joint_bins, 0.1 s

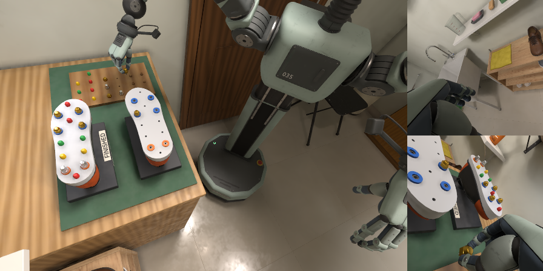R joints 152 33 -81 110 -58 -8 -48, 288 -569 201, 1 0 -100, 99 -15 1, 4, tips 13 28 105, 13 52 106, 5 38 53, -9 36 47. L joints 150 21 49 97 56 -18 -17, 546 135 379, 0 0 -100, -100 0 0, 81, tips 13 10 103, 18 -89 104, 3 -89 105, -11 -90 102. Torso joints 810. Base. Camera 750 -158 737, -53 -8 -84, -38 91 15

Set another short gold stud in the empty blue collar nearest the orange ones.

128 115 131 138 128 127 131 0 128 128 128 128 128 128 128 128 128 128 128 128 128 128 128 128 128 128 128 255 128 128 128 128 128 128 128 128 128 128 128 128 128 128 128 128
